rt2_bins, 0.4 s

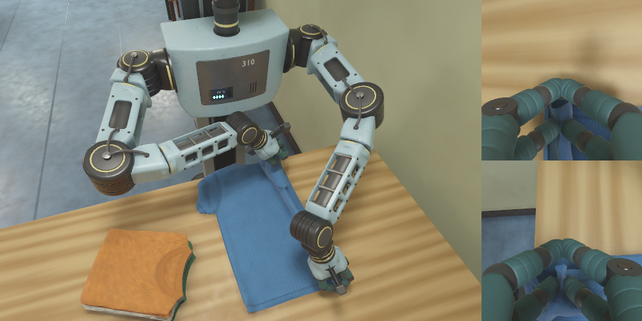R 253 107 909, -8 61 -79, 99 0 -10, 0, tips 19 -4 131, 19 5 133, -19 7 132, -19 -8 133. L 631 115 845, 38 34 -86, 1 -93 -37, 0, tips 19 4 131, 19 -5 133, -19 -8 129, -19 7 128. Base. Camera 711 -173 1567, -57 19 -80, 30 95 1

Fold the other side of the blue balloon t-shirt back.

0 128 163 146 123 122 128 255 128 128 128 128 128 128 128 128 128 128 128 128 128 134 131 123 128 126 255 128 128 128 128 128 128 128 128 128 128 128 128 128 128 128
